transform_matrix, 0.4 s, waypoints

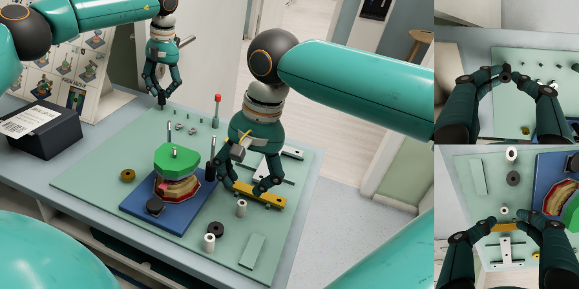R 420 -133 89, 0 3 -100, 2 100 3, 33, tips 0 -26 145, 12 25 147, -12 25 146. L 667 196 72, 1 3 -100, 0 -100 -3, 13, tips 0 15 145, 12 -15 146, -12 -15 147. Base. Camera 24 -224 467, 75 29 -60, 41 -91 8
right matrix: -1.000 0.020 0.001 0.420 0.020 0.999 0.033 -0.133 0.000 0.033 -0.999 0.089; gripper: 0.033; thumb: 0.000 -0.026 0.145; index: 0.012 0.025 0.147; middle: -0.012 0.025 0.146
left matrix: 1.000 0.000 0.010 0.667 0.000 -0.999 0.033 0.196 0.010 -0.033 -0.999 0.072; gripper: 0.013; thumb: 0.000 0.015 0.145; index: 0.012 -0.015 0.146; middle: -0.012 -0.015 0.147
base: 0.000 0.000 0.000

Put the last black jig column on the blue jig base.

right matrix: -1.000 0.011 0.000 0.417 0.011 0.999 0.036 -0.136 0.000 0.036 -0.999 0.078; thumb: 0.000 -0.025 0.145; index: 0.012 0.024 0.146
left matrix: 1.000 0.000 0.009 0.607 -0.001 -0.999 0.034 0.152 0.009 -0.034 -0.999 0.126; gripper: 0.000; thumb: 0.000 0.008 0.142; index: 0.012 -0.010 0.144; middle: -0.012 -0.007 0.144
